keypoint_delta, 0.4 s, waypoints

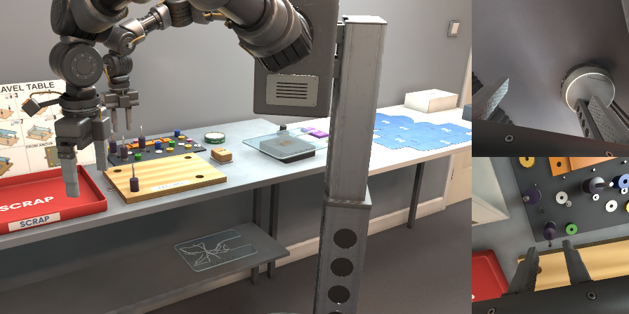R -368 476 1480, 0 100 0, 85 0 53, 34. L -266 351 792, 0 100 0, 16 0 99, 110. Base. Camera 1453, 1 36 93, 100 -2 0

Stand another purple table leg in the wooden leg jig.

R499579499500501501500501500 L500500500 B500500500
